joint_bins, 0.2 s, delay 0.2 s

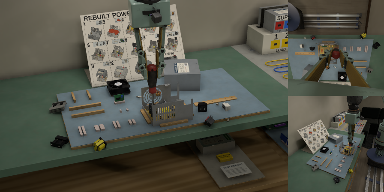R joints -42 50 58 0 72 -105, 767 651 212, -1 -2 -100, 55 84 -2, 30. Torso joints 67. Base. Camera -223 1558 816, 67 -59 -46, -67 -74 -3

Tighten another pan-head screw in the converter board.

128 128 129 129 127 191 31 128 128 128 128
